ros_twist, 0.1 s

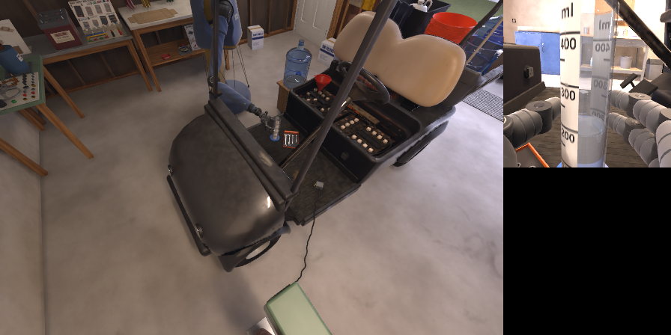R 666 -964 526, 70 -71 -1, -71 -70 0, 50, tips 0 -39 176, 15 33 178, -15 34 178. Base. Camera 685 -2346 1822, -10 58 -81, 99 16 0

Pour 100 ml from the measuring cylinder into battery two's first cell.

twist: {linear: {x: 0.081, y: 0.146, z: 0.181}, angular: {x: -0.03, y: 0.02, z: 0.20}}
gripper: {position: 0.035}
thumb: {thumb_x: 0.000, thumb_y: 0.000, thumb_z: 0.000}
index: {index_x: 0.000, index_y: 0.000, index_z: 0.000}
middle: {middle_x: 0.000, middle_y: 0.000, middle_z: 0.000}
cmd_vel: {linear: {x: 0.000, y: 0.000}, angular: {z: 0.00}}
